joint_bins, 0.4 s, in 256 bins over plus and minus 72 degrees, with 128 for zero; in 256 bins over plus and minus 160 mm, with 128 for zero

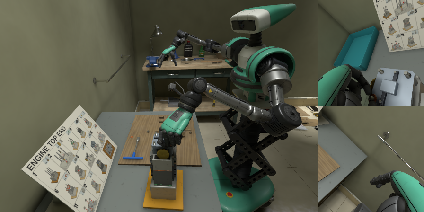R joints 92 68 -67 113 76 -78 35, 508 -245 321, 0 1 -100, 98 17 1, 96, tips 15 -13 123, 23 104 125, 6 106 125, -10 40 66, -22 39 59. L joints 29 64 1 94 41 -90 39, 499 552 239, -1 0 -100, -75 -66 0, 5, tips 18 -32 107, 18 -60 108, 6 -45 62, -10 -42 56, -22 -42 51. Torso joints 279. Base. Camera 504 1062 646, 5 -89 -44, -100 -4 -4

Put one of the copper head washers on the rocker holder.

128 128 128 128 128 128 128 255 128 128 128 128 128 128 128 128 128 128 128 128 128 128 128 128 128 128 128 128 128 128 20 128 134 131 127 122 131 128 128 128 128 129 128 128 128 128 128 128 128 128
